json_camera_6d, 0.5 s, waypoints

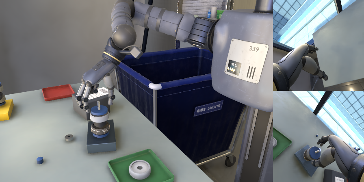R -116 41 729, 0 92 39, -85 21 -49, 65, tips 14 7 124, 24 86 126, 6 87 125, -10 40 66, -21 39 59. L 221 133 287, 1 92 39, 85 -21 48, 96, tips 15 12 123, 21 -106 124, 4 -106 125, -13 -107 122, -28 -104 102. Base. Camera 465, -1 -92 -39
{"right": {"position": [-0.116, 0.041, 0.729], "rotation": [0.534, 0.332, -0.778, -0.846, 0.213, -0.489], "gripper": 0.065, "thumb": [0.014, 0.007, 0.124], "index": [0.024, 0.086, 0.126], "middle": [0.006, 0.087, 0.125], "ring": [-0.010, 0.040, 0.066], "little": [-0.021, 0.039, 0.059]}, "left": {"position": [0.221, 0.133, 0.287], "rotation": [-0.519, -0.329, 0.789, 0.855, -0.209, 0.475], "gripper": 0.096, "thumb": [0.015, 0.012, 0.123], "index": [0.021, -0.106, 0.124], "middle": [0.004, -0.106, 0.125], "ring": [-0.013, -0.107, 0.122], "little": [-0.028, -0.104, 0.102]}, "base": [0.000, 0.000, 0.000]}

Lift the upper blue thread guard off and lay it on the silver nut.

{"right": {"position": [-0.116, 0.055, 0.734], "rotation": [0.534, 0.332, -0.778, -0.846, 0.212, -0.490], "gripper": 0.065, "thumb": [0.015, 0.007, 0.124], "index": [0.024, 0.086, 0.126], "middle": [0.006, 0.087, 0.125], "ring": [-0.010, 0.040, 0.066], "little": [-0.021, 0.040, 0.059]}, "left": {"position": [0.221, 0.133, 0.287], "rotation": [-0.519, -0.329, 0.789, 0.855, -0.209, 0.476], "gripper": 0.096, "thumb": [0.015, 0.012, 0.123], "index": [0.021, -0.106, 0.124], "middle": [0.004, -0.106, 0.125], "ring": [-0.013, -0.107, 0.122], "little": [-0.028, -0.104, 0.102]}, "base": [0.000, 0.000, 0.000]}
